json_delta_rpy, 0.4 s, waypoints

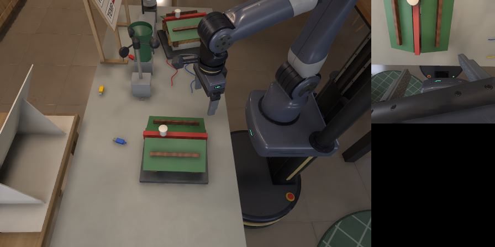R 386 115 281, 0 0 -100, 30 -95 0, 95. Base. Camera 485 591 839, -6 -57 -82, -100 3 5

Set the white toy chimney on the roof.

{"arm": {"position": {"x": -26.2, "y": -9.1, "z": -8.0}, "rotation": {"roll": 0.1, "pitch": 0.4, "yaw": 0.0}, "grip": 1.00}, "base": {"forward": -0.1, "left": 0.0, "turn_left": 0.0}}
